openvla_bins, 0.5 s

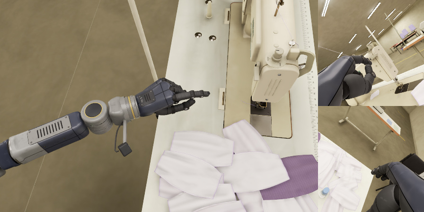R -19 337 256, 15 44 89, 98 8 -20, 96, tips 15 -12 123, 21 106 124, 4 106 125, -13 107 122, -28 104 102. L 78 -7 658, 81 6 59, -52 54 66, 0, tips 33 -78 94, 29 -110 121, 5 -40 64, -10 -38 59, -22 -37 54. Camera 740, -15 -43 -89

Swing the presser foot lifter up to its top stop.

done
